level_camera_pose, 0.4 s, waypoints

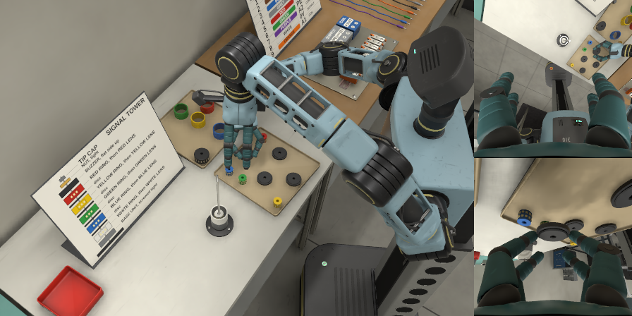R 31 1249 922, 9 77 -63, 99 0 14, 45, tips 18 -30 131, 19 31 131, -19 23 130, -19 -23 130. L 7 816 643, 0 100 0, 9 0 100, 112, tips 19 66 131, 19 -66 131, -19 -66 131, -19 66 131. Base. Camera 1331, 0 81 59, 100 0 0
R508812481509577437599500514045t500500500i500500500m500500500r500500500 L502704411500600500509500600112t500500500i500500500m500500500r500500500 B500500500

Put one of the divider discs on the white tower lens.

R499781458500577436600500501030t500505499i500493499
